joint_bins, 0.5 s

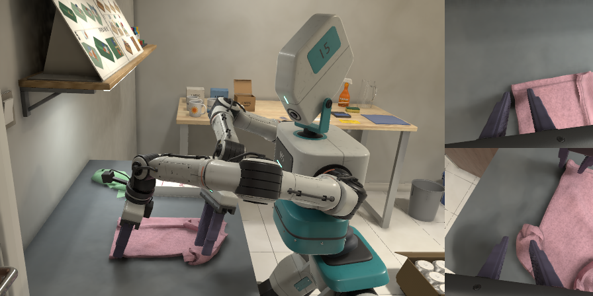R joints 113 -16 -96 79 99 -73 78, 393 206 54, 25 18 -95, 32 -94 -9, 42. L joints 115 31 -119 81 106 -62 46, 614 178 34, 31 -10 -95, 1 -99 11, 34. Torso joints 194. Base. Camera 451 1064 632, -10 -94 -33, -99 9 5

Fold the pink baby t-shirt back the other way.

126 128 125 129 126 131 130 85 130 125 122 128 130 132 128 68 128 128 128 128
